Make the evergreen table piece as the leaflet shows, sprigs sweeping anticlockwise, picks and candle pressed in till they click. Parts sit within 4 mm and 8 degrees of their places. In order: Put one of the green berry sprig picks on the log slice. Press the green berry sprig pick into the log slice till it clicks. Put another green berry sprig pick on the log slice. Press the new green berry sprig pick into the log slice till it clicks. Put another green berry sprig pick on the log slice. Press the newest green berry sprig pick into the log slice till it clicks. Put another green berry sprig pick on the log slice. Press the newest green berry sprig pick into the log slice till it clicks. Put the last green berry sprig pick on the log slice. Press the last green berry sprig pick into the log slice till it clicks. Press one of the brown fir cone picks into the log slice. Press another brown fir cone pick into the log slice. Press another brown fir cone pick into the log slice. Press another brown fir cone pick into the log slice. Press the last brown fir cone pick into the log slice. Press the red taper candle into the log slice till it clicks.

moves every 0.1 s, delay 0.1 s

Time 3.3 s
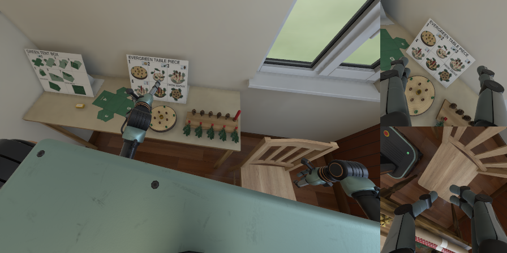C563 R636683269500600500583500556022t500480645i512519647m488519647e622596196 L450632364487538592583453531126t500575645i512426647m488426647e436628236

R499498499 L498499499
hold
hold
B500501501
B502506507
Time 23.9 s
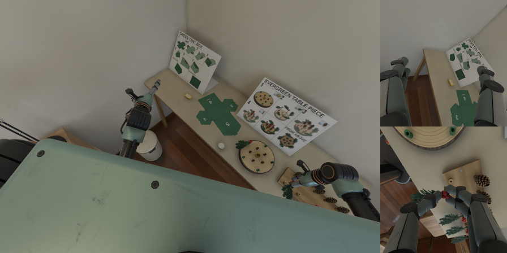C563 R630688268498600497589503546005t500489645i512513646m488511646e617601196 L450632364487538592583453531126t500575645i512426647m488426647e435628236

R461499529500481500500t500509496m500494498
R462499528500481500500
R461499528500481500500
R461499527500482500500
R459499529500481500500
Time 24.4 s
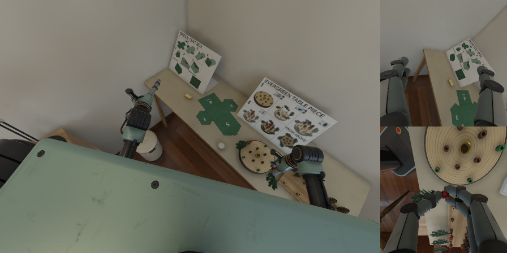C563 R609688284500600497567503574005t500489645i512513646m488510646e596621207 L450632364487538592583453531126t500575645i512426647m488426647e436628236

R458499530500482500500
R459499530501484500500
R463499527501486500500
R471504520500491500500
R479510514500496500500
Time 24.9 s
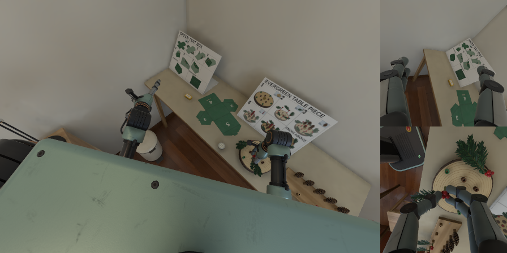C563 R588688300500600497542503591005t500489645i512513646m488510646e571629223 L450632364487538592583453531126t500575645i512426647m488426647e436628235

R488516508
R495517503
R499511500
R500503499
hold
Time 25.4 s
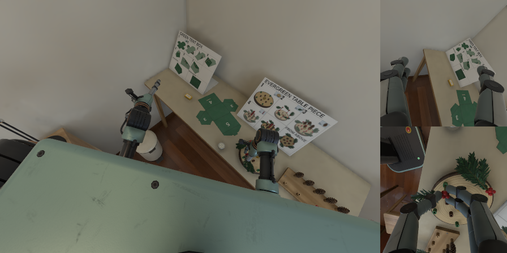C563 R583695303500600497540503592005t500489645i512513646m488510646e564630228 L450632363487538592583453531126t500575645i512426647m488426647e436628235

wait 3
R501500499
hold
R501499499
hold
hold
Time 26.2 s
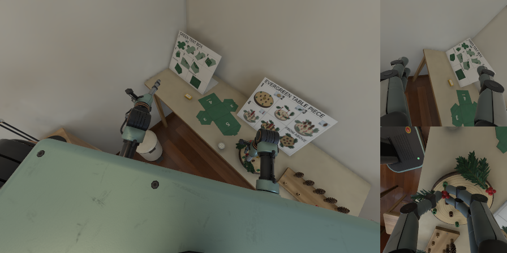C563 R583695303500600497540503591005t500489645i512513646m488510646e565630228 L450632364487538592583453531126t500575645i512426647m488426647e436628235

R500503498501501499500
R500507498501502498500
R500508498
R500506499
R500505499
R500504499
